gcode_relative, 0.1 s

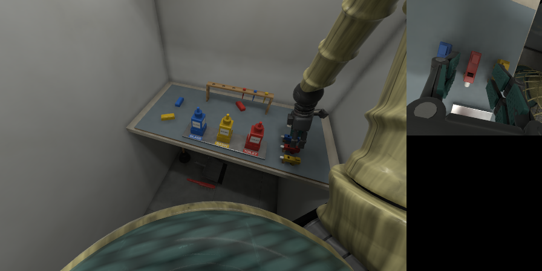R 458 -515 109, -14 -22 -97, -84 54 0, 56. Camera 125 -18 643, 63 -15 -76, -22 -97 0

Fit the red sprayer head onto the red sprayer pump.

G91 G1 X-0.8 Y-2.1 Z-10.0 A-0.1 B-0.5 C0.0 S48.0
